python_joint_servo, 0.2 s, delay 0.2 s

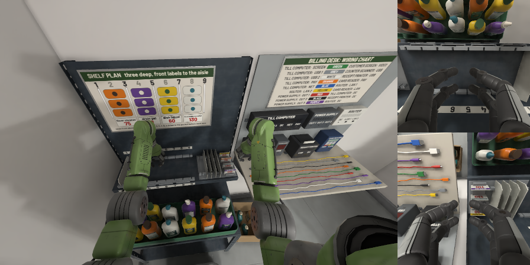R joints 14 -11 85 45 131 132 28, 554 -315 1112, 23 -6 -97, 1 100 -6, 20, tips 18 -18 146, 18 18 147, -18 18 147, -18 -18 147. L joints -2 17 54 40 125 142 36, 605 181 1060, 2 0 -100, 2 100 0, 20, tips 19 18 146, 18 -18 146, -18 -18 146, -18 18 146. Torso joints 832. Base. Camera 118 -9 1688, 75 -8 -65, -11 -99 0
right.servo_j([0.243, -0.187, 1.478, 0.784, 2.292, 2.311, 0.480])
right.gripper.move(0.020)
right.move_thumb(0.018, -0.018, 0.146)
right.move_index(0.018, 0.018, 0.147)
right.move_middle(-0.018, 0.018, 0.147)
right.move_ring(-0.018, -0.018, 0.147)
left.servo_j([-0.031, 0.296, 0.944, 0.697, 2.177, 2.474, 0.621])
left.gripper.move(0.020)
left.move_thumb(0.019, 0.018, 0.146)
left.move_index(0.018, -0.018, 0.146)
left.move_middle(-0.018, -0.018, 0.146)
left.move_ring(-0.018, 0.018, 0.146)
torso.move(0.832)
base.move(0.000, 0.000, 0.000)

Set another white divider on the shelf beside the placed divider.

right.servo_j([0.243, -0.187, 1.478, 0.784, 2.294, 2.311, 0.480])
left.servo_j([-0.254, 0.400, 0.807, 0.724, 2.188, 2.464, 0.861])
